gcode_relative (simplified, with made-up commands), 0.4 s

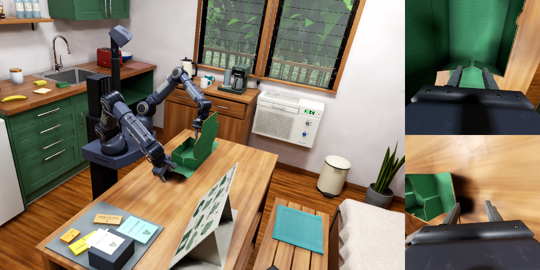R 511 -296 49, 7 48 -87, -1 -88 -48, 59. L 520 115 85, 3 -10 -99, -100 1 -3, 47. Base. Camera 1082 -1385 899, -31 84 -44, 92 39 10

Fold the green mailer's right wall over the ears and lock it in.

T1 G91 G1 X0.6 Y26.7 Z24.9 A7.8 B-0.1 C0.0 S60.5
T2 G91 G1 X0.4 Y0.1 Z-0.7 A0.0 B0.0 C0.0 S47.9
